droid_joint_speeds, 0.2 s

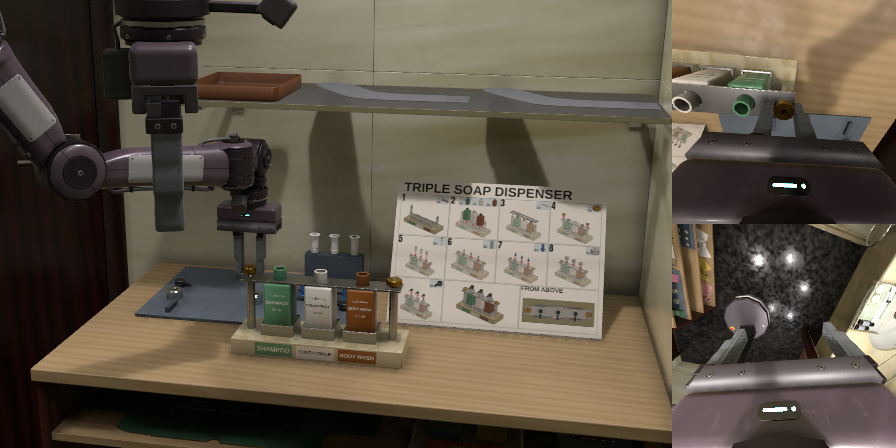R joints 0 135 -5 104 -71 42 109, 389 -470 537, 0 0 -100, 0 -100 0, 110. L joints 27 11 22 59 41 -88 3, 513 471 156, 0 0 -100, -93 36 0, 27. Torso joints 927. Base. Camera 402 -1206 721, 15 95 -28, 99 -16 1

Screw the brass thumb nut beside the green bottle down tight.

[0.00, 0.00, 0.00, 0.00, 0.00, 0.00, 0.00, 0.00, -0.21, 0.03, 0.05, 0.26, -0.95, -0.07, -1.11, 0.79, 0.000, 0.000, 0.000, 0.00]
